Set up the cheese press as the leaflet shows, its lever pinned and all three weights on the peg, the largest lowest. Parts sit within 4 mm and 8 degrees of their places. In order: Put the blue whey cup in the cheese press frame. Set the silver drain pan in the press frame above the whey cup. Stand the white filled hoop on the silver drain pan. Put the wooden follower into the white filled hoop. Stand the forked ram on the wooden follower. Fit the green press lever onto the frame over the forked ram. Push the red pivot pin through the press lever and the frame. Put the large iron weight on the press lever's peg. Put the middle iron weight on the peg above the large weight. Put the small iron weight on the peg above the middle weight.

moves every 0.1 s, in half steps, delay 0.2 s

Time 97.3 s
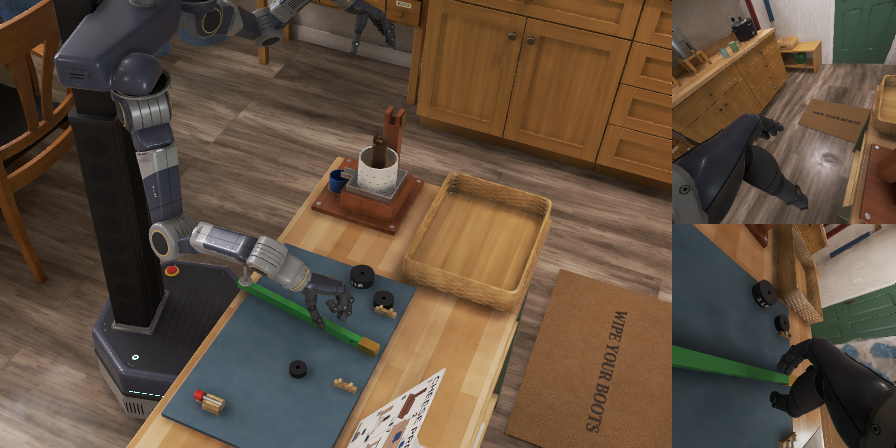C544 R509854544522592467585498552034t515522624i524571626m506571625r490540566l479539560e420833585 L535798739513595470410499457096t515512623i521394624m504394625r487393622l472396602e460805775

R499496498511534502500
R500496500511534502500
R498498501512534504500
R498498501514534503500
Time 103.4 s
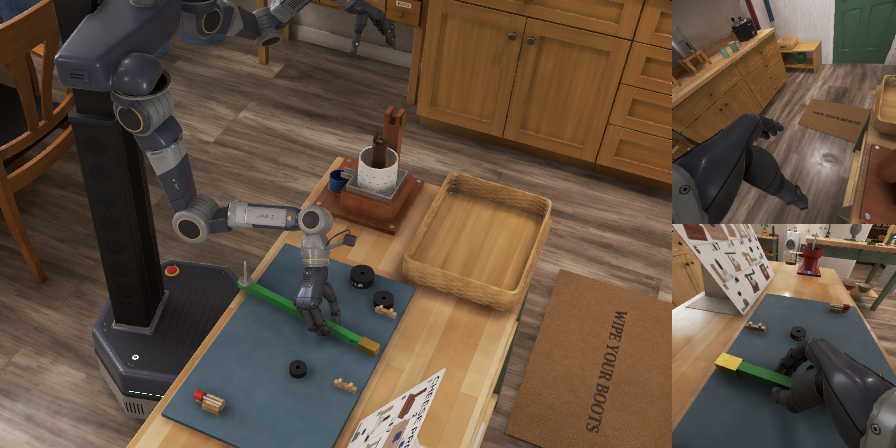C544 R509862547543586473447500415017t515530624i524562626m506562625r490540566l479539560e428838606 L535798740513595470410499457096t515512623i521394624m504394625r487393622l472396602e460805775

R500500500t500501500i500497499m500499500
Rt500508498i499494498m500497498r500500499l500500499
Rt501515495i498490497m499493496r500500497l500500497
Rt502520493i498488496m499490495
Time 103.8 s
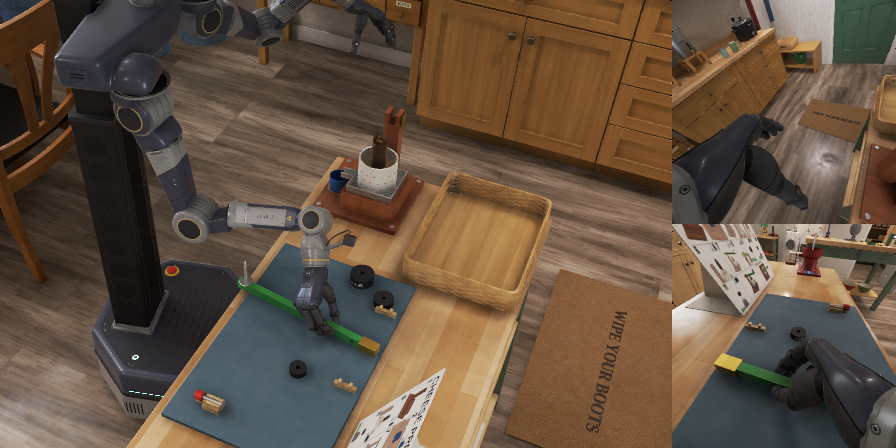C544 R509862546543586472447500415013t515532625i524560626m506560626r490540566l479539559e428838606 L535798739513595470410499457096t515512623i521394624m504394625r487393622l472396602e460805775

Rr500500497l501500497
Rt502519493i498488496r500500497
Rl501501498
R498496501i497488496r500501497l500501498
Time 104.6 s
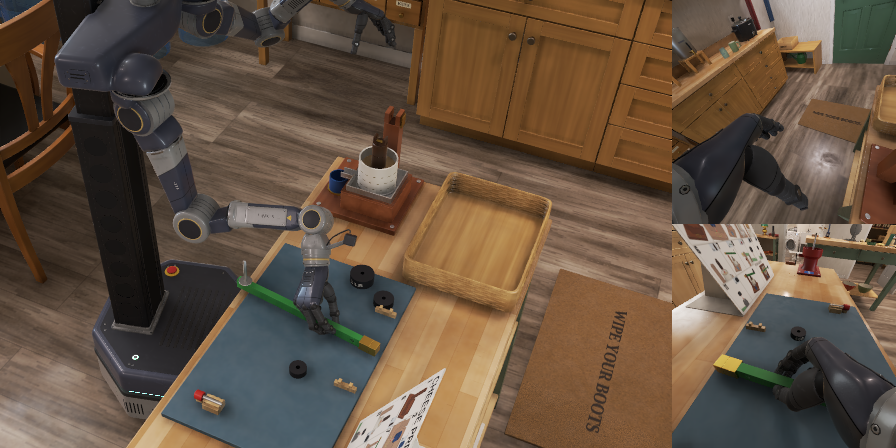C544 R509861547543586473447500415011t514533624i524558626m506559625r490541559l479540554e429838606 L535798739513595470410499457096t515512623i521394624m504394625r487393622l472396602e460805775

R497446499
R497470499
Rr500501499l500501499
hold
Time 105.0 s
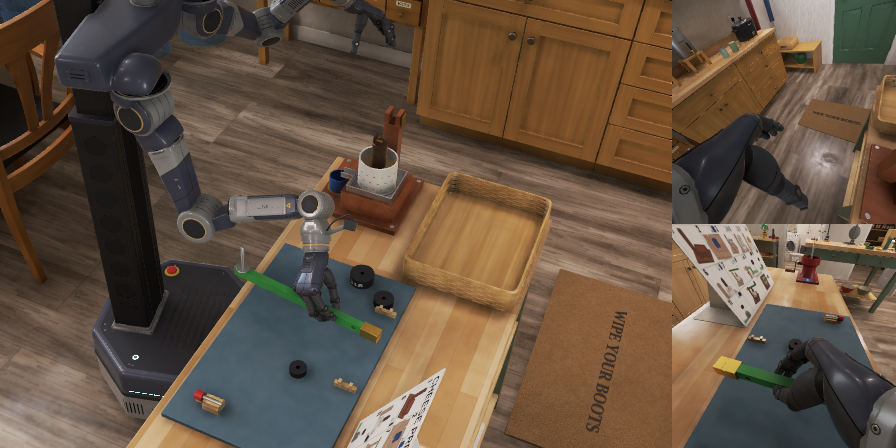C544 R509850547543586473447500415011t514533624i524558626m506559625r490542557l478541552e431837605 L535798740513595470410499457096t515512623i521394624m504394625r487393622l472396602e460805775

hold
hold
R512482521500490500500e503496493
R530468543500478500500
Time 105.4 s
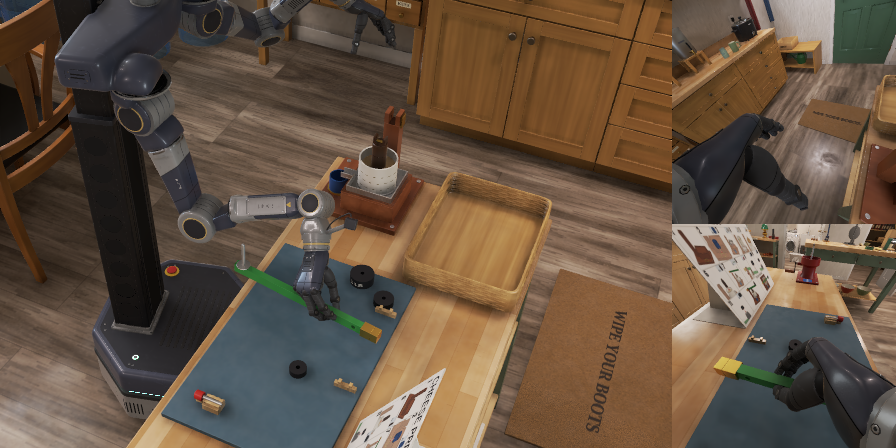C544 R509850547543586473447500415011t515533624i524558626m506559625r490543556l478542551e432837605 L535798739513595470410499457096t515512623i521394624m504394625r487393622l472396602e460805775

R542458561499470498500
R547456572500464500500
R548452576500462500500
R546450580500462500500
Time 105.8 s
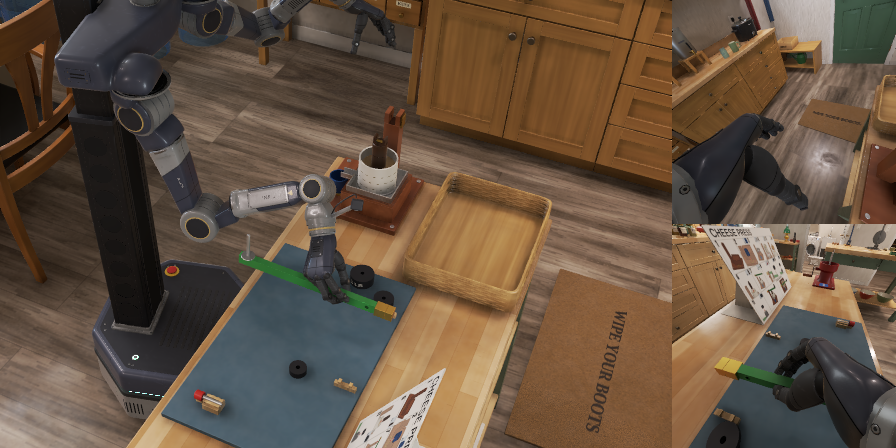C544 R517844557548586480462500407011t515533624i524558626m506559625r490543556l478542551e433836605 L535798739513595470410499457096t515512623i521394624m504394625r487393622l472396602e459805775

R544450584501462497500
R542452585501462497500
R540452586500464500500
R536452587500464500500
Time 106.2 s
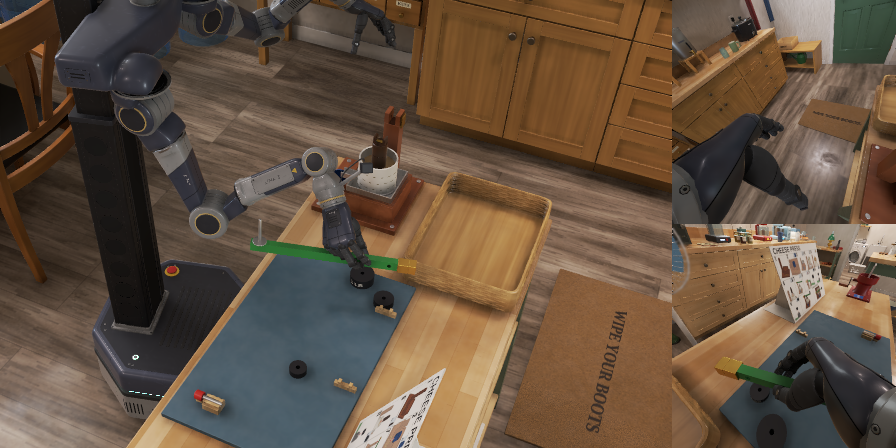C544 R528833575552585495491500400011t515533624i524558626m506559625r490543556l478542551e437834606 L535798739513595470410499457096t515512623i521394624m504394625r487393622l472396602e459805775

R531452590502462499500
R528452590502462499500e531482503
R526454589499464498500e533480502
R522454592499464498500
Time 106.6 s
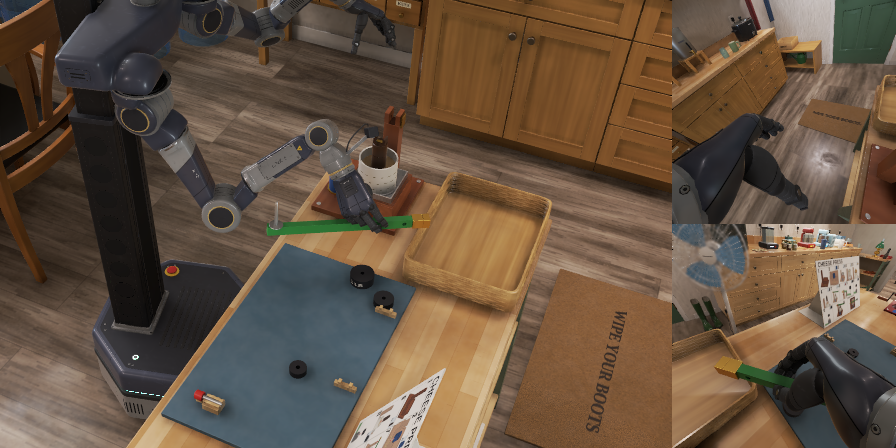C544 R536824596551586510519500402011t515533624i524558626m506559625r490543556l478542551e444831608 L535798740513595470410499457096t515512623i521394624m504394625r487393622l472396602e459805775

R519454594502464499500
R515452595502464499500
R512452594502464499500
R509452594502464499500
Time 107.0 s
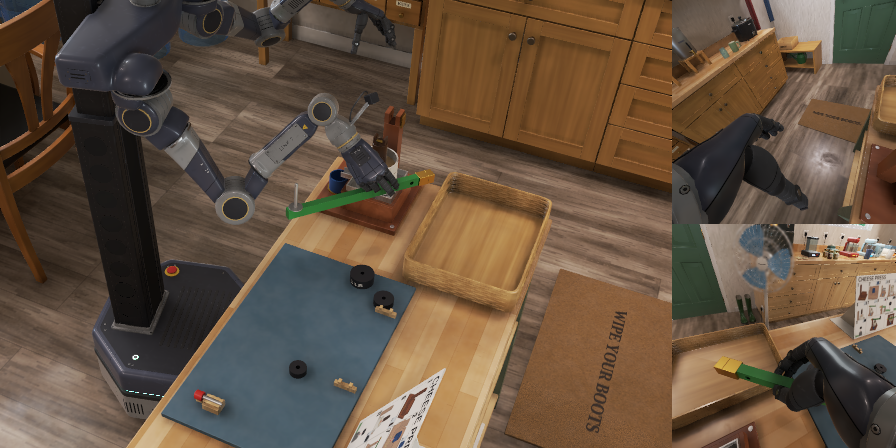C544 R542814617547585523545500411011t515533624i524558626m506559625r490543556l478542551e451826610 L535798740513595470410499457096t515512623i521394624m504394625r487393622l472396602e460805775

R505452594500464500500
R500450595500464500500
R498454596502464499500e528468519
R497460597502464499500e524470520
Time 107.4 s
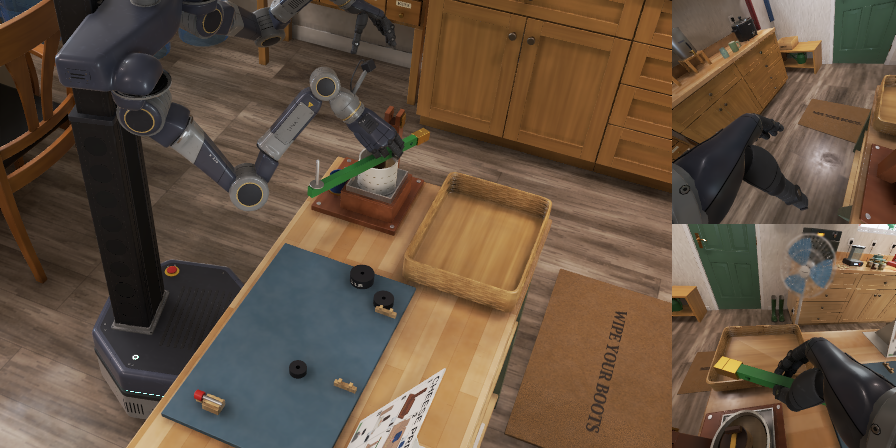C544 R544804639538586535567500426011t515533624i524558626m506559625r490543556l478542551e458820615 L535798740513595470410499457096t515512623i521394624m504394625r487393622l472396602e460805775

R491472596502462499500e517478525
R488486591502464499500e510488525
R490510566502476499500e497504514
R492526535502486499500
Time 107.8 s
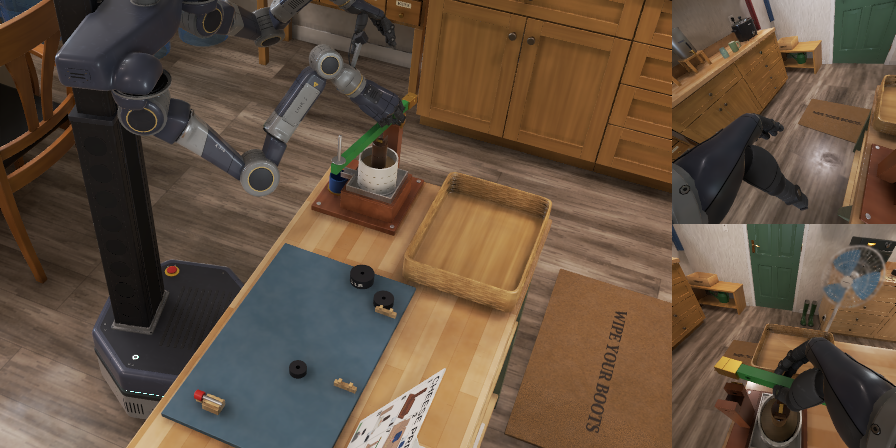C544 R543798661527585544585500448011t515533624i524558626m506559625r490543556l478542551e464813620 L535798740513595470410499457096t515512623i521394624m504394625r487393622l472396602e459805775

R495524511
hold
hold
hold
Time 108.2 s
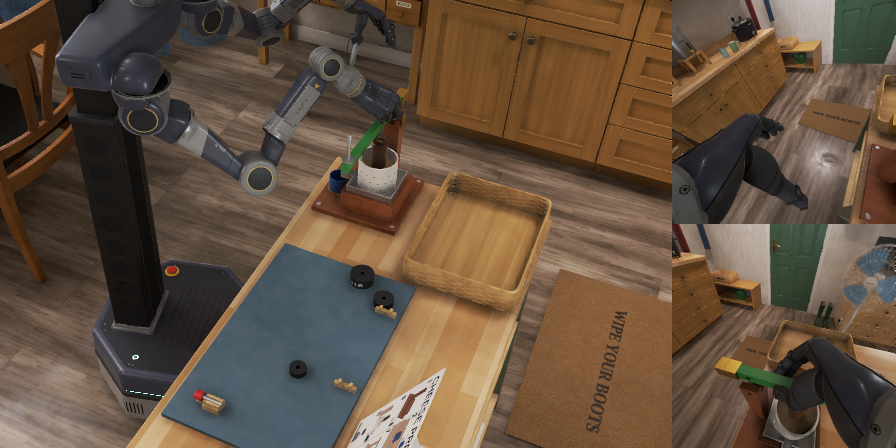C544 R542802669523585547590500456011t515533624i524558626m506559625r490543556l478542551e462815622 L535798740513595470410499457096t515512623i521394624m504394625r487393622l472396602e460805775

Rt505521493m500492497
hold
hold
hold
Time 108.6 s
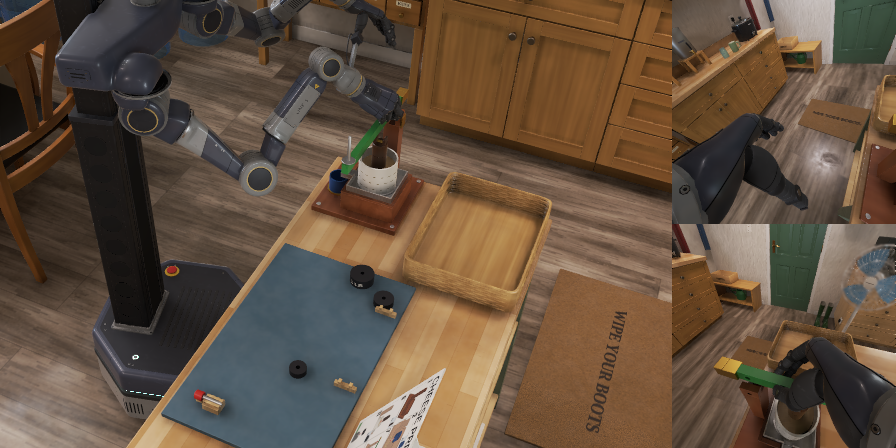C544 R542802669523585547590500456011t515533624i524558626m506559625r490543556l478542551e462815622 L535798740513595470410499457096t515512623i521394624m504394625r487393622l472396602e460805775

hold
R497496495
hold
hold
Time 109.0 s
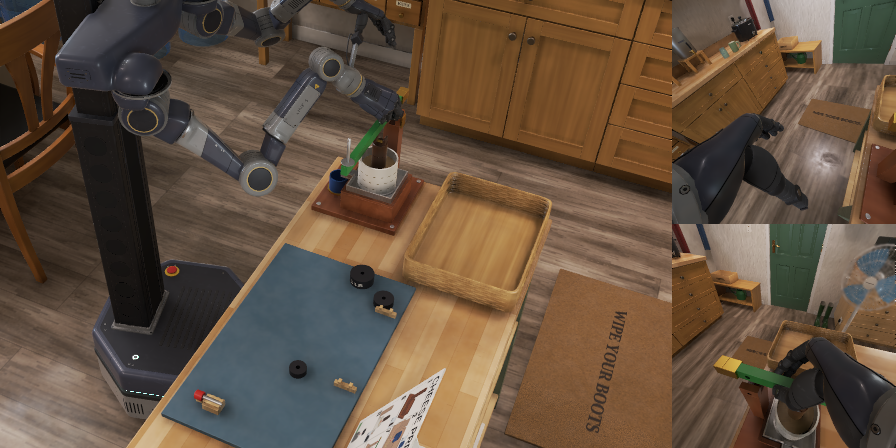C544 R542802669523585547590500456011t515533624i524559626m506559625r490543556l478542551e462815622 L535798740513595470410499457096t515512623i521394624m504394625r487393622l472396602e460805775

R496496498
hold
hold
R498500497
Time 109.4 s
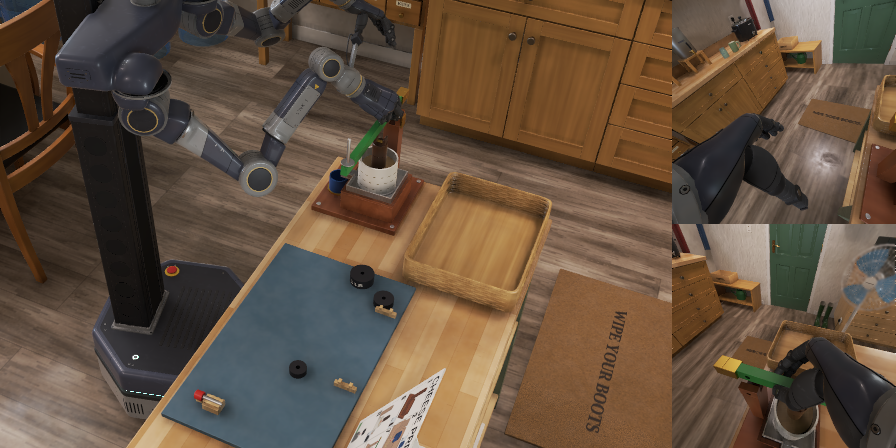C544 R542802668523585547590500456011t515533624i524559626m506559625r490543556l478542551e462815622 L535798740513595470410499457096t515512623i521394624m504394625r487393622l472396602e460805775

R498506497501498497500
R498508497501496497500
R498506497
hold
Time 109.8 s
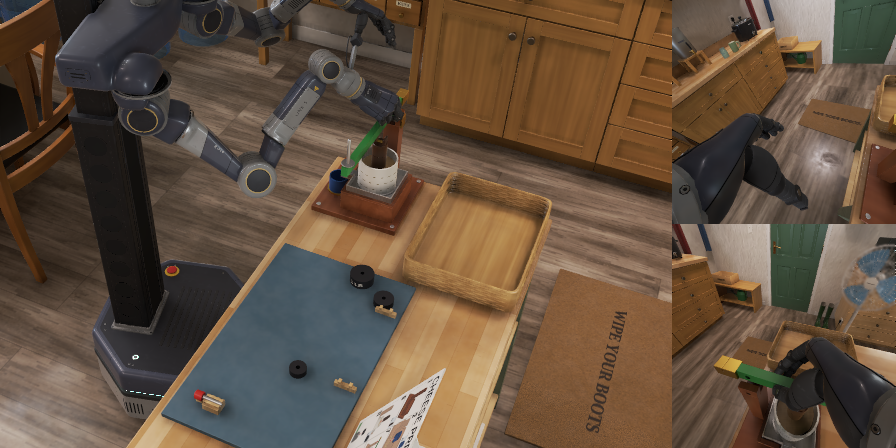C544 R542803668524585547590499457011t515533624i524559626m506559625r490543556l478542551e462816621 L535798740513595470410499457096t515512623i521394624m504394625r487393622l472396602e460805775

R499498498502500499500
hold
hold
hold
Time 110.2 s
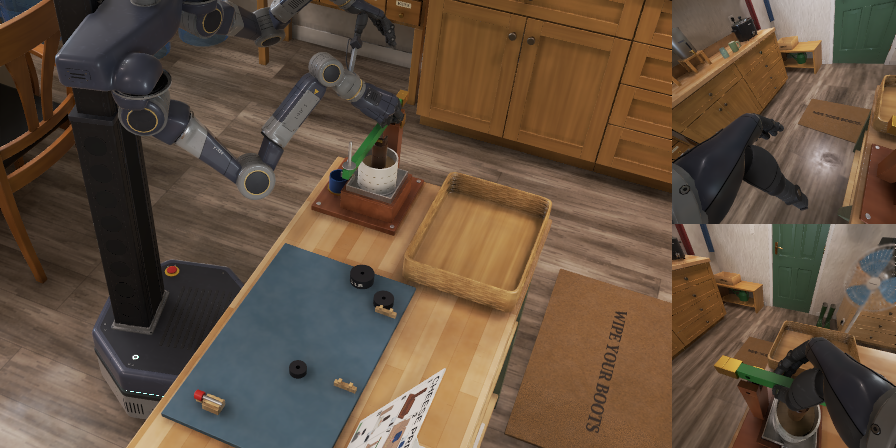C544 R542804668524584548591499458011t516533624i524559626m506559625r490543556l478542551e461817621 L535798740513595470410499457096t515512623i521394624m504394625r487393622l472396602e460805775

R498498497
R498500497
R498504497
R496506498
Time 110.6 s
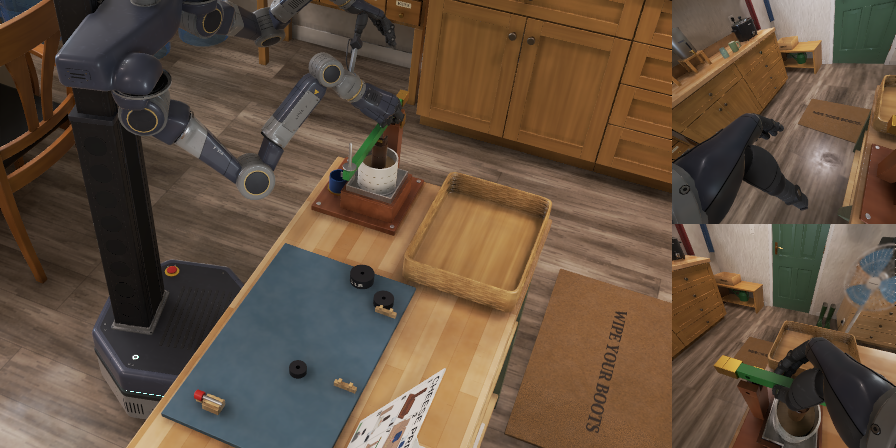C544 R543805668524584548591499458011t516533624i524559626m506559625r490543556l478542551e461817621 L535798740513595470410499457096t515512623i521394624m504394625r487393622l472396602e460805775

R496504498
R496502498
hold
hold
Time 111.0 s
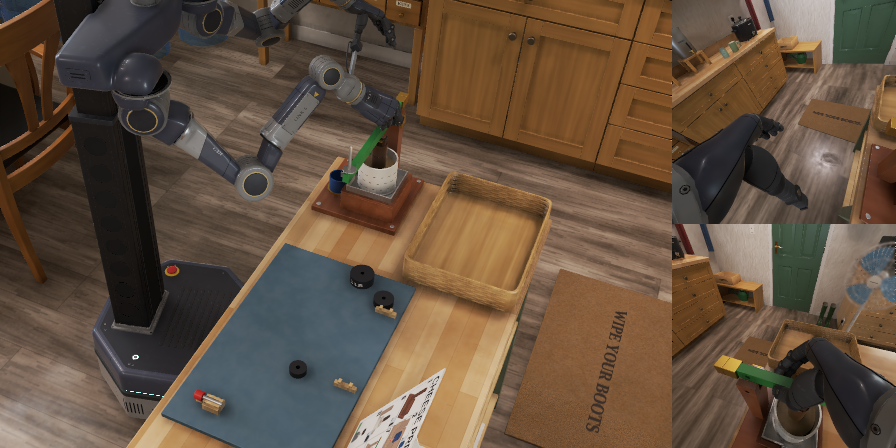C544 R542806668524584548591499458011t516533624i524559626m506559625r490543556l478542551e460818621 L535798740513595470410499457096t515512623i521394624m504394625r487393622l472396602e460805775

hold
R499506498500498500500
R499518498
R496522498
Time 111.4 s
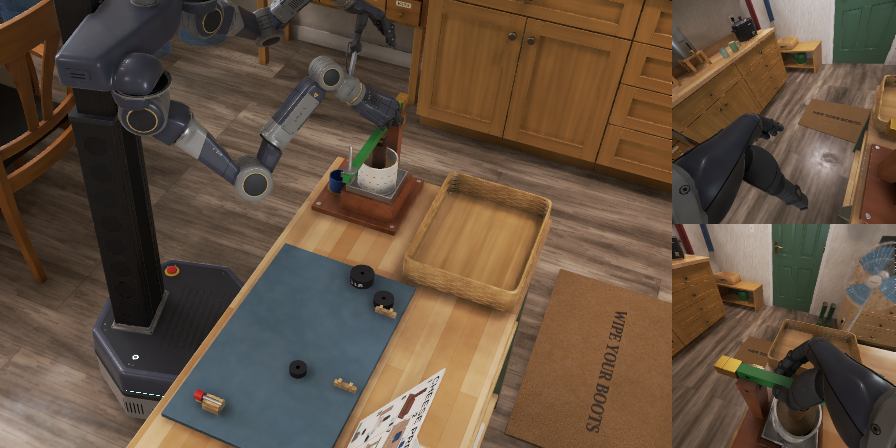C544 R542807668524584548591499458011t516533624i524559626m506559625r490543556l478542551e460818621 L535798740513595470410499457096t515512623i521394624m504394625r487393622l472396602e460805775

R496518498
R497512495
R495508493
hold
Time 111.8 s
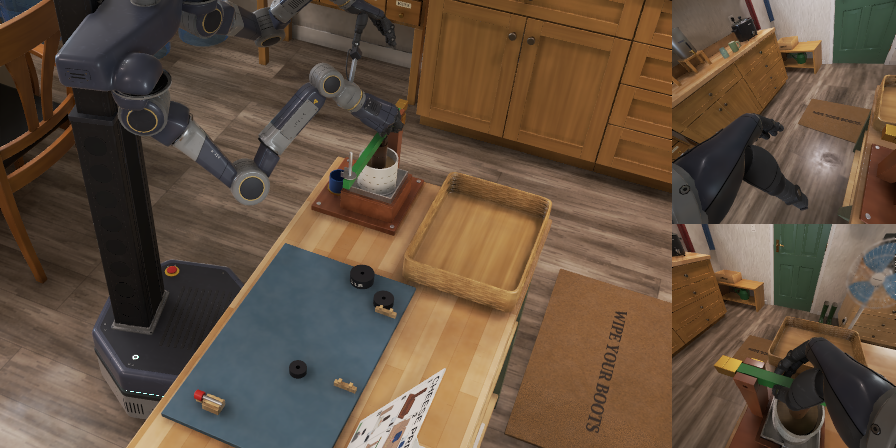C544 R543812668523585548591499458011t516533624i524559626m506559625r490543556l478542551e458821620 L535798740513595470410499457096t515512623i521394624m504394625r487393622l472396602e460805775

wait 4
R496500498t502511497i499494498m500496498
Rt499500500i500499500m500499500
Rt500499500i500501500m500501500
R499500498t500497500i500503500m500503500
Rt500497500i499504500m500504500
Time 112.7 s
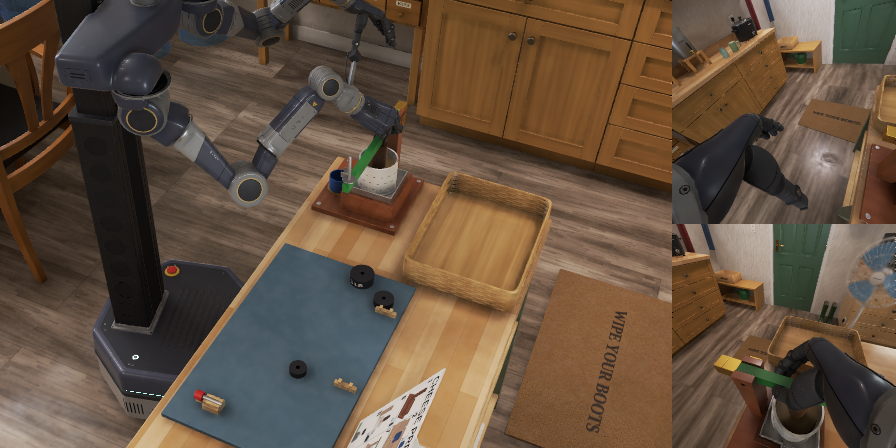C544 R542813668523584548591499458013t515532625i524560626m507560626r490543556l478542551e457822620 L535798740513595470410499457096t515512623i521394624m504394625r487393622l472396602e460805775

Rt500493500i500509500m500508500r500499502l500499501
Rt500495500r500497503l501498505
Ri500504499r500498506l500499503
Rr500499504l501499505
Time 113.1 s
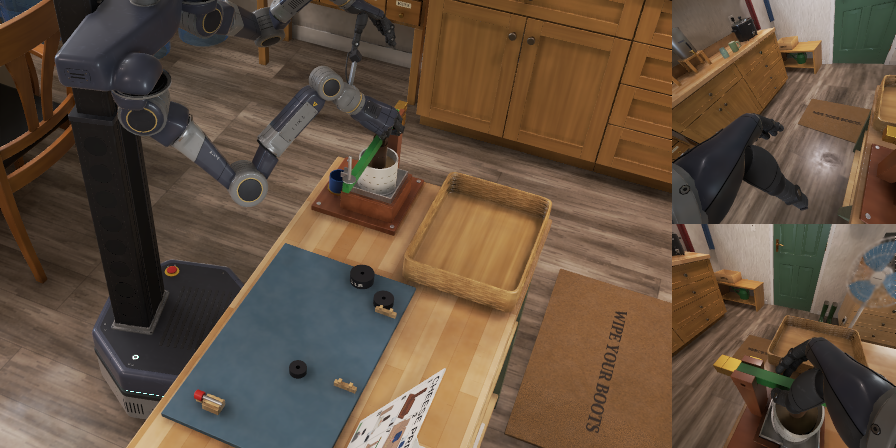C544 R542813668523585548591499458025t515526625i524566626m507566626r490542557l478541551e457822620 L535798740513595470410499457096t515512623i521394624m504394625r487393622l472396602e460805775

Rr500500503l501499504
Rr500500502
Rt500501500r500500502l500499502
Rr500500502
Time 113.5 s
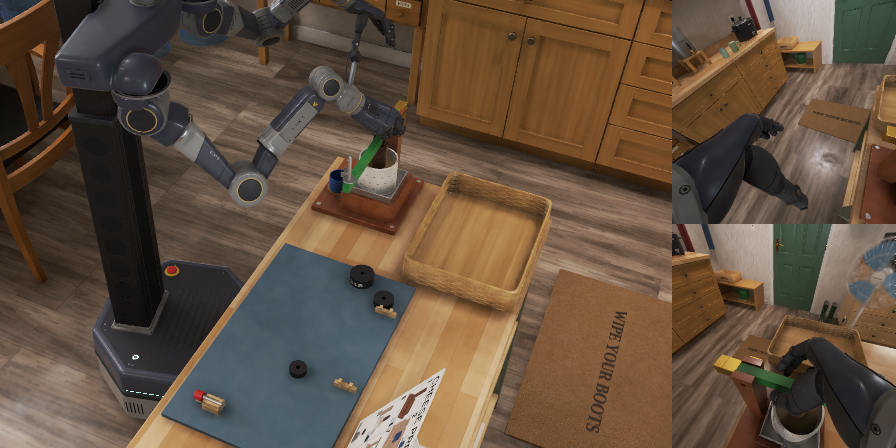C544 R542813668523585548591499458029t515525625i523568625m507569626r490540563l479539558e457822620 L535798740513595470410499457096t515512623i521394624m504394625r487393622l472396602e460805775

Rr500500502l500500501
Rr500500502
R495484496
R494460492
R494446492
R495446493
R495460496
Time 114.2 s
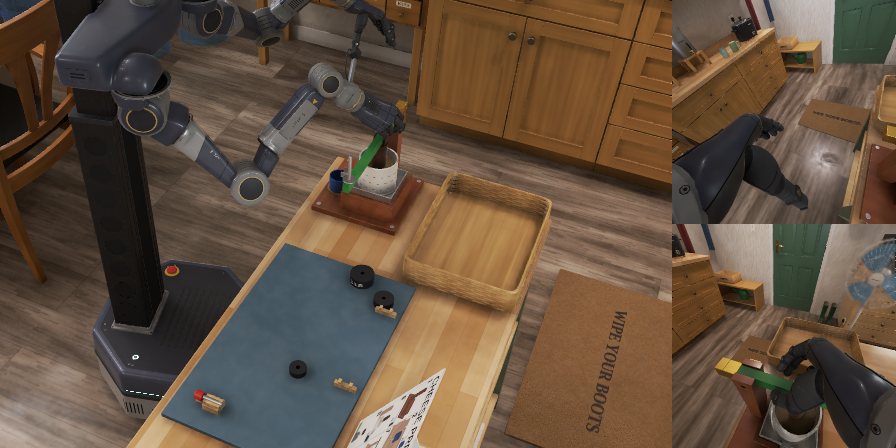C544 R542809667523584548591499458028t515526625i523568625m507569626r490540566l479539559e458820620 L535798740513595470410499457096t515512623i521394624m504394625r487393622l472396602e460805775

hold
hold
R498500497
hold
